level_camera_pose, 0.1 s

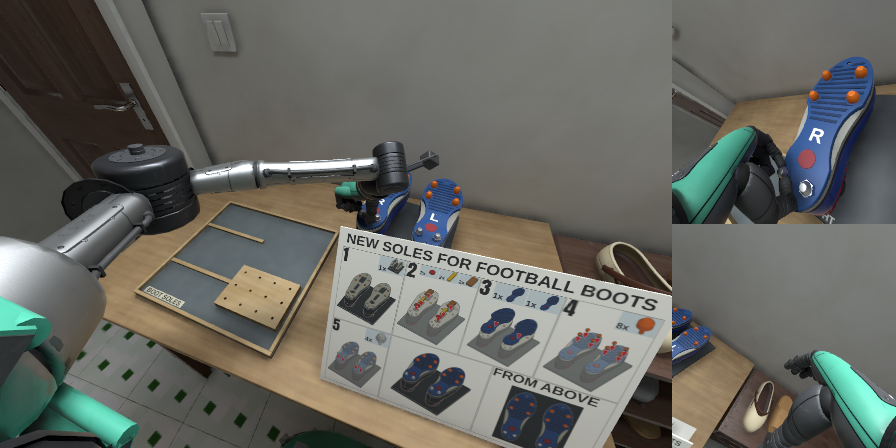R 463 4 208, 0 100 0, 34 0 94, 96, tips 15 -12 123, 21 106 124, 4 106 125, -13 107 122, -28 104 102. L 43 421 446, 0 100 0, 45 0 -90, 5, tips 17 -32 106, 18 -59 109, 6 -43 74, -10 -40 66, -21 -39 59. Base. Head 20 39. Camera 555, -3 71 71, 100 4 0
R616501302500600500534500594096t500500500i500500500m500500500r500500500l500500500 L511605361500600500545500410005t500500500i500500500m500500500r500500500l500500500 B500500500 E500500

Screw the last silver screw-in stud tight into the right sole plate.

L511606362500600500507500400000t501492496i502509494m500500497r500500497l500500498
